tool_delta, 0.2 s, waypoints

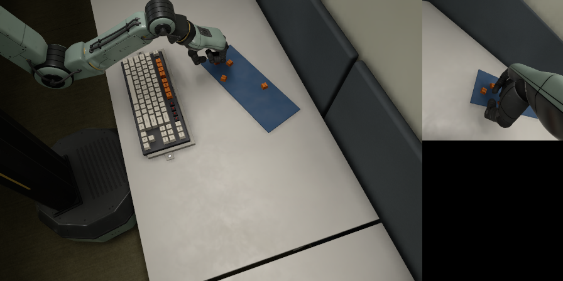R -47 770 661, -1 100 -1, 94 1 35, 6, tips 22 38 129, 24 75 130, 8 52 89, -13 49 80. Camera 1620, -5 90 44, 100 5 0

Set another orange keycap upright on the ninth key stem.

R508517519499500498501t500500500i500500500m500500500r500500500
